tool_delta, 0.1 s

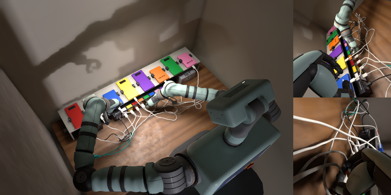R 48 1247 752, -23 91 34, -83 0 -56, 0, tips 17 31 88, 17 42 88, 6 38 52. L -133 1030 583, -6 100 6, -66 0 -75, 9, tips 15 -24 90, 14 -55 92, 5 -36 62. Base. Camera 2074, 2 84 54, 100 -2 0

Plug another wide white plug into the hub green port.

R490498501500501500500t502520486i504483487m500500500 L499500501500500500499t500500500i500500500m500500500 B500500500
